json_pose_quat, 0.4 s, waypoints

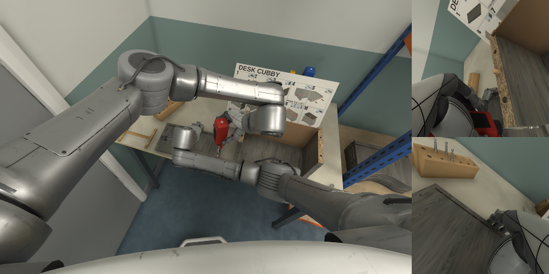R 609 17 806, -2 1 -100, 94 -35 -3, 104, tips 6 -37 116, 25 137 118, 7 136 118, -12 136 116. L 521 -106 982, -10 51 -85, -99 -13 4, 35, tips 14 -23 134, 23 -75 135, 5 -75 135, -11 -74 131. Base. Head -5 56. Camera 126 -8 1575, 56 -5 -83, -9 -100 0
{"right": {"position": [0.609, 0.017, 0.806], "rotation": [0.012, -0.821, -0.571, 0.006], "gripper": 0.104, "thumb": [0.006, -0.037, 0.116], "index": [0.025, 0.137, 0.118], "middle": [0.007, 0.136, 0.118], "ring": [-0.012, 0.136, 0.116]}, "left": {"position": [0.521, -0.106, 0.982], "rotation": [0.165, -0.720, 0.639, 0.216], "gripper": 0.035, "thumb": [0.014, -0.023, 0.134], "index": [0.023, -0.075, 0.135], "middle": [0.005, -0.075, 0.135], "ring": [-0.011, -0.074, 0.131]}, "base": [0.000, 0.000, 0.000], "head": [-0.089, 0.976]}

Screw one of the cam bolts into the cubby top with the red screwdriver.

{"right": {"position": [0.609, 0.016, 0.804], "rotation": [0.007, -0.821, -0.570, 0.004], "thumb": [0.005, -0.030, 0.121], "index": [0.025, 0.136, 0.118], "middle": [0.006, 0.134, 0.119], "ring": [-0.012, 0.135, 0.116]}, "left": {"position": [0.522, -0.106, 0.980], "rotation": [0.168, -0.718, 0.640, 0.214], "gripper": 0.020, "thumb": [0.028, -0.074, 0.111], "index": [0.022, -0.045, 0.124], "middle": [0.006, -0.059, 0.129], "ring": [-0.011, -0.068, 0.129]}}
